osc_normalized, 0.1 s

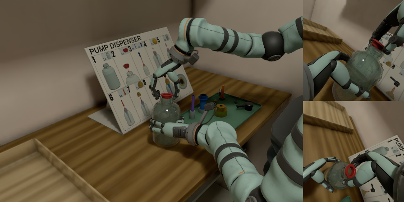R 482 49 168, -12 -6 -99, 86 49 -14, 46, tips 13 10 105, 20 70 105, 6 68 105. L 479 60 79, 79 -57 -24, -58 -81 1, 81, tips 13 18 99, 19 -82 106, 4 -81 106. Base. Camera 44 629 513, 58 -68 -45, -76 -64 -2

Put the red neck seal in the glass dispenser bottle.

[0.003, -0.004, 0.015, 0.007, -0.036, 0.000, -0.10, 0.000, 0.000, 0.000, 0.000, 0.000, 0.000, 0.000, 0.000, 0.000, 0.000, 0.000, 0.000, 0.000, 0.000, 0.000, -0.77, 0.000, 0.000, 0.000, 0.000, 0.000, 0.000, 0.000, 0.000, 0.000, 0.000, 0.000, 0.000]
